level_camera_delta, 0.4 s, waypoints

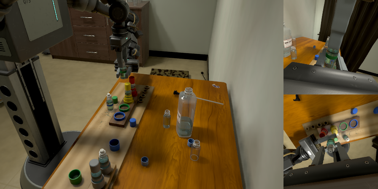R -88 379 830, -1 100 0, -30 0 -95, 41. L -91 431 812, -14 0 -99, -99 0 14, 29. Base. Camera 590, -1 55 84, 100 2 0

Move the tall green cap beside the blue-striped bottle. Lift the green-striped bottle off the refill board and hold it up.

R498466500500501499500 L504500530500500500490 B500500500
